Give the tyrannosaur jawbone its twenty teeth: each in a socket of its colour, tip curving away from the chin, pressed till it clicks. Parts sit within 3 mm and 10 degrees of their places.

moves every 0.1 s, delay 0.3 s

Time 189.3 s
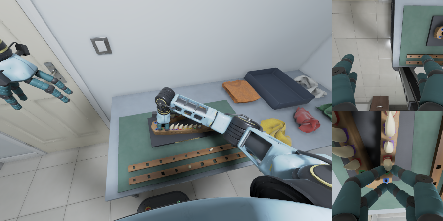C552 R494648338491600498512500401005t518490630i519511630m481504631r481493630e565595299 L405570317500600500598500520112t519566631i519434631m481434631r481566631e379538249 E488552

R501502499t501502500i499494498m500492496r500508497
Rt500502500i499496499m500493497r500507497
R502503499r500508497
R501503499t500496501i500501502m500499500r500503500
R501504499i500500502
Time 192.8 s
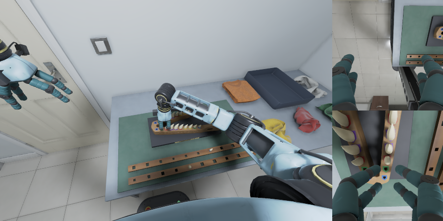C552 R496641337494600499520500402024t519481631i519520631m481519631r481481632e566592301 L405570317500600500598500520112t519566631i519434631m481434631r481566631e379538248 E488552

hold
R501509499
R501518499
R501523499
R501522499
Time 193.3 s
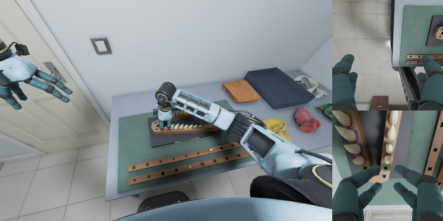C552 R496640338493600498521500402023t519481631i519520631m481519631r481481632e566592301 L405570317500600500598500520112t519566631i519434631m481434631r481566631e379538248 E488552

R501518499
R501512499
R501507499
hold
hold
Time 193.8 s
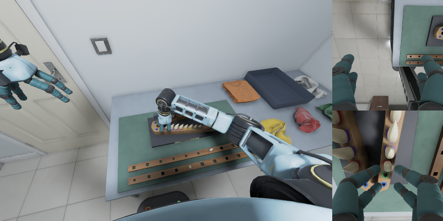C552 R496649338494600498521500402023t519481631i519520631m481519631r481481632e566594299 L405570317500600500598500520112t519566631i519434631m481434631r481566631e379538248 E488552

Rt500506500i500495500m500495500r500506500
R501499499
Rt500506500i500495500m500495500r500506500
Rt500506500i500495500m500495500r500506500
Rt500506500i500495500m500495500r500506500
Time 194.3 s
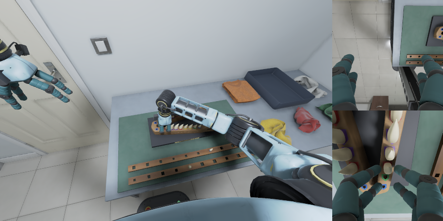C552 R496651338493600498521500402018t519483632i519518631m481517631r481483632e566595299 L405570317500600500598500520112t519566631i519434631m481434631r481566631e379538248 E488552

Rt500501500i500500499m500495500r500506500
Rt500500499i500500499m500495500r500506499
Rm500495500
Rm500495500
Rt500506498i500494498m500495498r500505498
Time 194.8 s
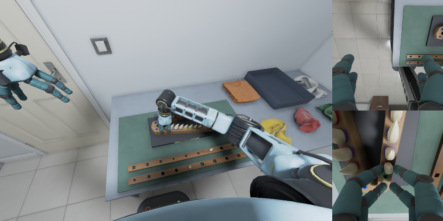C552 R496651338493600499521500402012t519488632i519515632m481510631r481492632e566595299 L405570317500600500598500520112t519566631i519434631m481434631r481566631e379538248 E488552

Rt500509497i500490496m500492495r500509495
Rt500507497i500492497m500494496r500508496
Rt500506498i500492497
Ri500491497
Rm500493497
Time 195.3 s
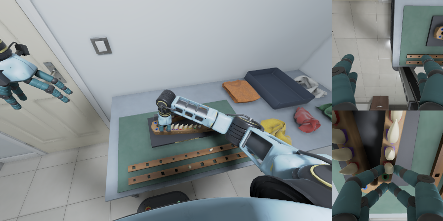C552 R496651338493600498521500402010t519489631i519515631m481507631r481495631e566595299 L405570317500600500598500520112t519566631i519434631m481434631r481566631e379538248 E488552

Rr500507497
Ri500490497r500508497
Rm500492497
Rt500508497i500488495m500490495r500510495
R500501499t500513494i500481491m500483491r500517490
R500504499t500515493i500478489m500480489r500520488
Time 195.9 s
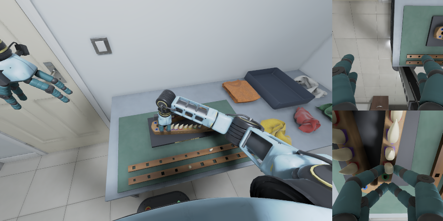C552 R496651338493600498521500402010t519489631i519515631m481507630r481495630e566595299 L405570317500600500598500520112t519566631i519434631m481434631r481566631e379538248 E488552

R500508499t500515493i500477489m500479488r500520488
R501511499t500516492i500476488m500477487r500522487
R501514499t500518491i500473486m500475485r500525484
R502515499t500521489i500471483m500472481r500527481
R502513499t500523487i500469481m500470479r500529478
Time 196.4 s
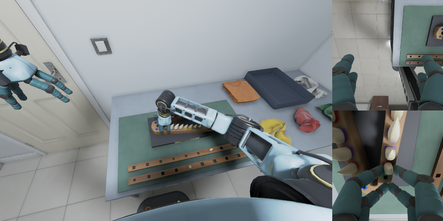C552 R496652338493600499521500402008t519490631i519514630m481507630r481496630e565595299 L405570317500600500598500520112t519566631i519434631m481434631r481566631e379539249 E488552

R503510498t500522488r500529479
R503502498
R503495499
R502492499
hold
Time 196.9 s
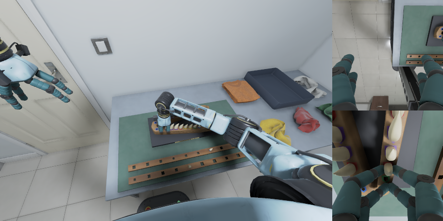C552 R495653339494600500521501402007t519490630i519513630m481506630r481497630e564595300 L405570317500600500598500520112t519566631i519434631m481434631r481566631e379539250 E488552

R502494498
hold
hold
hold
R501504499
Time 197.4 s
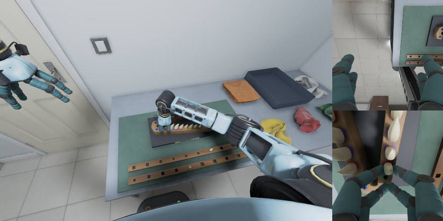C552 R496651338493600499521500402007t519490630i519513630m481506630r481497630e565595299 L405570317499600500598501520112t519566631i519434631m481434631r481566631e379538248 E488552

R501509499
R501514499
R501517499
R502514499
hold
